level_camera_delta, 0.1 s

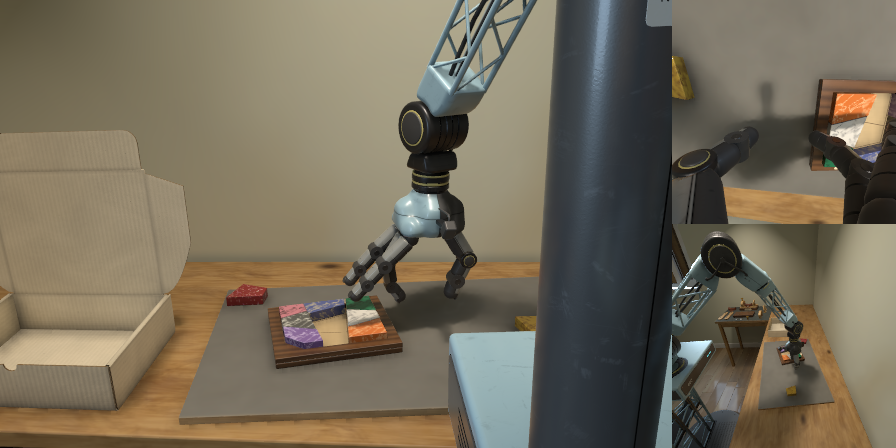R 129 459 968, -5 100 0, -99 -5 -14, 66, tips 0 -46 176, 30 125 157, 0 44 178, -30 124 157. Base. Camera 544, -2 33 94, 100 5 0

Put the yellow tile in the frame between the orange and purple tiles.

R547503490499458499501t500499500m500500500r500499500 B500500500
